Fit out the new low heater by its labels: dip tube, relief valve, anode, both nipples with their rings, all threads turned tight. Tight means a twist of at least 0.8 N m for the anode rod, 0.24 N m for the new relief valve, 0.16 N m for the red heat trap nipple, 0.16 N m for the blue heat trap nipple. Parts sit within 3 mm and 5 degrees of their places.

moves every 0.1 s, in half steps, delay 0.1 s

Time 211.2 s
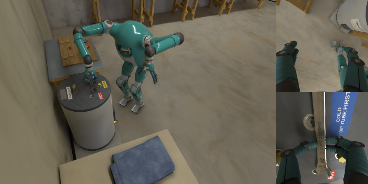C547 R404797559496600498591504541018t500481630i512516629m488516629e378716626 L524743518500600500418500557126t500575645i512426647m488426647e581689567

R502494501t500503497i500501501m500501501
Rt500502498i500501501m500501501
hold
R500502500t500503499i500497499m500497499
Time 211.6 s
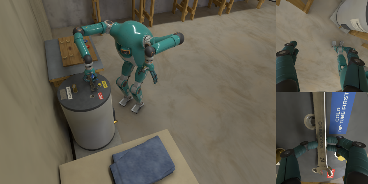C547 R404796559496600498591504541018t500483628i512518630m488518630e378715626 L524743518500600500418500557126t500575645i512426647m488426647e581689567

Ri500496499m500496499
Rt500503502i500496501m500496501
Rt500500501i500499500m500499500
Rt500507497i500494498m500494498
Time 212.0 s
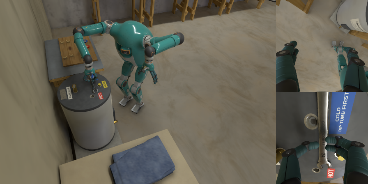C547 R404796559496600498591504541012t500485629i512514630m488514630e378716626 L524743518500600500418500557126t500575645i512426647m488426647e581689566

R500500500t500500501i500499500m500499500
Rt500502499i500498499m500498499
R500502500t500498503i500501502m500501502
Rt500499501
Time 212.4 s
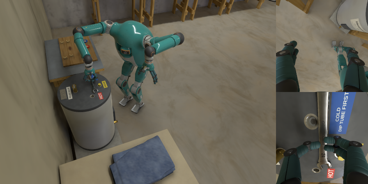C547 R404797559496600498591504541007t500488628i512512629m488512629e378716626 L524743518500600500418500557126t500575645i512426647m488426647e581689567

hold
Rt500496500i500503500m500503500
Rt500488501i500512500m500512500
Rt500487501
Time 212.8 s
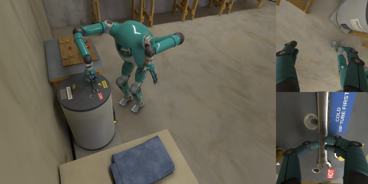C547 R404797559496600498591504541021t500480630i512518631m488518631e378716626 L524743518500600500418500557126t500575645i512426647m488426647e581689567

hold
Rt500496500
hold
hold
hold
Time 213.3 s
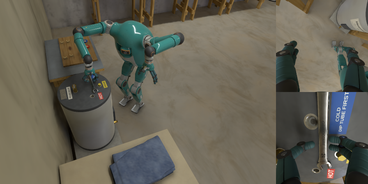C547 R404797559496600498591504541034t500474630i512525631m488525631e378716626 L524743518500600500418500557126t500575645i512426647m488426647e581689567

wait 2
R500496500
R500488500
R500474500
R500462500
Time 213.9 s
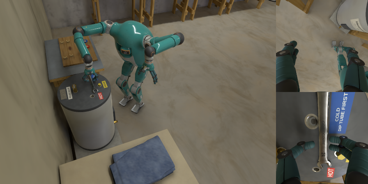C547 R404794559496600498591504541034t500474630i512525631m488525631e377714626 L524743518500600500418500557126t500575645i512426647m488426647e581689567

R500456500
R500458500
R500470500
R498486499
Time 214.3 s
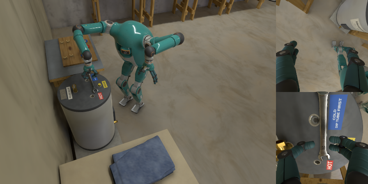C547 R404785559496600498591504541034t500474630i512525631m488525631e377711628 L524743518500600500418500557126t500575645i512426647m488426647e581689567

R498496499
R500498500
hold
hold
hold
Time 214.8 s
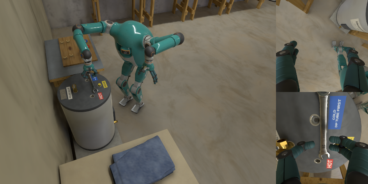C547 R404784559496600498591504541034t500474630i512525631m488525631e377710628 L524743518500600500418500557126t500575645i512426647m488426647e581689567

R500506500499502502500
R502518501
R504546501499502504500e503512493
R504568501499504504500e504520491
R504562501499504504500
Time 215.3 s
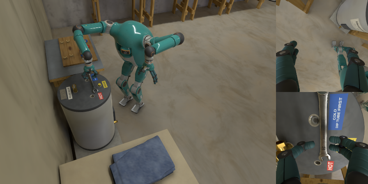C547 R405794560494600498592507539034t500474630i512525631m488525631e378713626 L524743518500600500418500557126t500575645i512426647m488426647e581689567

R502546501
R500532500
R500522500
R500514500
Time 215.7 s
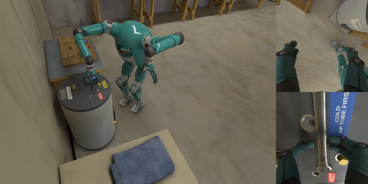C547 R405801560493600497592508538034t500474630i512525631m488525631e378717625 L524743518500600500418500557126t500575645i512426647m488426647e581689567

R500510500
R498510499m500502501
Ri500502501
Ri500502502
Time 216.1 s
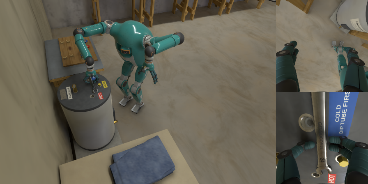C547 R405801560494600497592507539033t500474630i512524629m488524629e378718625 L524743518500600500418500557126t500575645i512426647m488426647e581689567

Ri500502502
Rm500502502
Ri500502503
R498506499t500505499i500498502m500498502
Rt500513499i500490501m500489501
Ri500489501
R497506501t500500499i500499500m500499500
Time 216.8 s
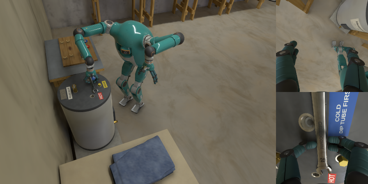C547 R405801559494600497592507538020t500481630i512519630m488519630e378718625 L524743518500600500418500557126t500575645i512426647m488426647e581689567

Rt500503496i500498498m500498498
Rt500511492i500493495m500492495
Rt500516490i500489494m500489494
Rt500514492
